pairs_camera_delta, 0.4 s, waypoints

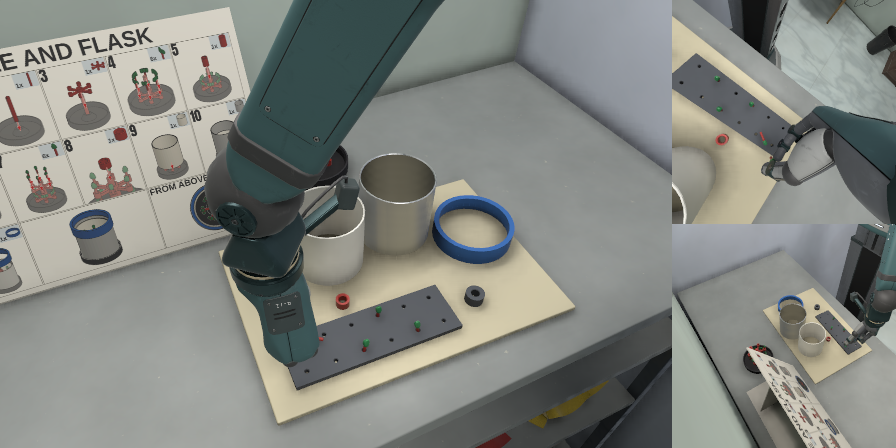R -55 109 607, -17 15 98, 23 97 -11, 2, tips 22 24 125, 20 41 114, 6 40 64. Base. Camera 573, -1 -70 -72

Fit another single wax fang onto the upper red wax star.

position x=-25 y=-57 z=+12 rotation rx=+0.4 ry=+25.9 rz=+26.7 grip=-2 thumb thumb_x=+0 thumb_y=+2 thumb_z=+0 index index_x=+0 index_y=-1 index_z=-1 middle middle_x=+0 middle_y=+0 middle_z=+0 | base forward=+0 left=+0 turn_left=+0.0
